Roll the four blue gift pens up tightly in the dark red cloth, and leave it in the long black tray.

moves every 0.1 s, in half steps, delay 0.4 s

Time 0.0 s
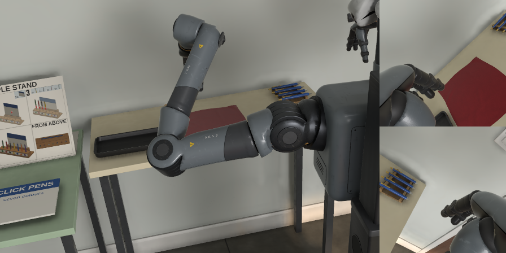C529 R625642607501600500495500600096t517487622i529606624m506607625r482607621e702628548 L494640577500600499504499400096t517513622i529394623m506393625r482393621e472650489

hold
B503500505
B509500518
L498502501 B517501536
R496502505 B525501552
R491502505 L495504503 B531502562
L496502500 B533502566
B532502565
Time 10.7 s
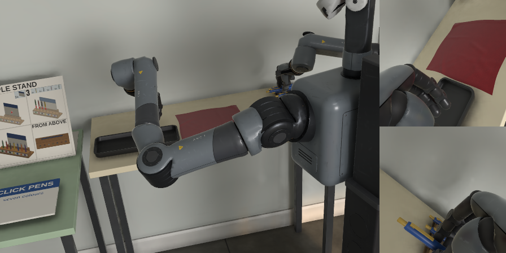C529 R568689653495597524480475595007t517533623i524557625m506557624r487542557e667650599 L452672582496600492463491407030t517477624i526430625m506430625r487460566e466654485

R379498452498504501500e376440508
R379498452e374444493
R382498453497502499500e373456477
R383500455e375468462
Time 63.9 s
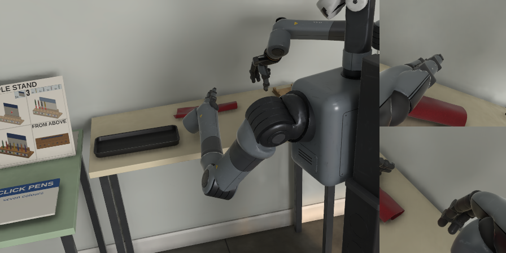C529 R549681651499600507465493593062t517507623i527586625m506586624r487540567e647629607 L516701648580541544541516410028t558396574i533358596m506347601r478355596e502694517

L500510504r500501500
L497512518r500498496
L496512531r500497495
L494514536r500497494
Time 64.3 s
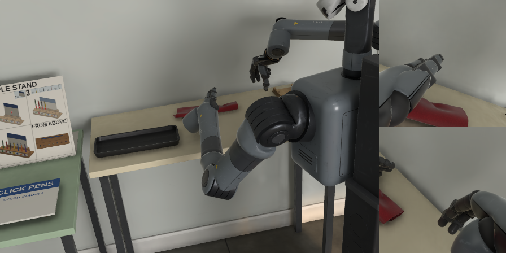C529 R549681651499600507465493593062t517507623i527586625m506586624r487540567e647629607 L516701648580541544541516410028t558396574i533358596m506347601r478358600e502693517

L494514536r500497494
L493512535r500502499
L492502529r500499497
L495484515r500501500
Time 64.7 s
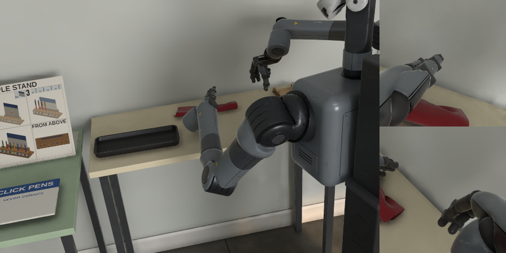C529 R549681651499600507465493593062t517507623i527586625m506586624r487540567e647629607 L516701652580541544541516410028t558396574i533358596m506347601r478359601e502692521

L499468498
L504456479r500500501
L505454466r500499501
L505460466r500500502
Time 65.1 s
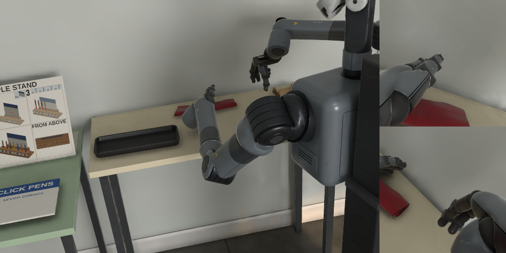C529 R549681651499600507465493593062t517507623i527586625m506586624r487540567e647629607 L515702659580541543541515410028t558396574i533358596m506347601r478358597e503688528

L504474476
R501500502 L504488488r500500501
Lr500499499
hold
